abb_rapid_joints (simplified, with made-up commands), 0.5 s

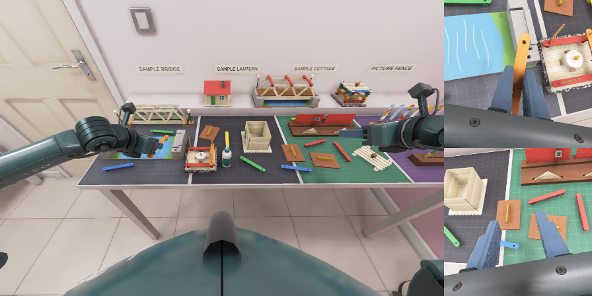R joints 113 96 -115 126 -114 43 27, 464 -374 210, 75 16 -64, 21 -98 0, 44. L joints 54 64 -63 121 -131 60 39, 499 222 123, 61 -22 -76, -36 -93 -1, 13. Torso joints 385. Base. Head 0 46. Camera 110 0 512, 69 0 -72, 0 -100 0
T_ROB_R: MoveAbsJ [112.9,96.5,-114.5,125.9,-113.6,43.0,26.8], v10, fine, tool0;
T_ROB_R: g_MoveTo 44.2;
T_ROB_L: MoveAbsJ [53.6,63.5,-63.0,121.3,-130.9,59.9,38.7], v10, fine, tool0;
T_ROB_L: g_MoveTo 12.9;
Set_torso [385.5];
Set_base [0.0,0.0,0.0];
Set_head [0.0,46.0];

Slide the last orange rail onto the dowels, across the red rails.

T_ROB_L: MoveAbsJ [55.4,43.3,-64.8,118.8,-148.2,85.1,64.8], v200, fine, tool0;
T_ROB_L: g_MoveTo 7.9;
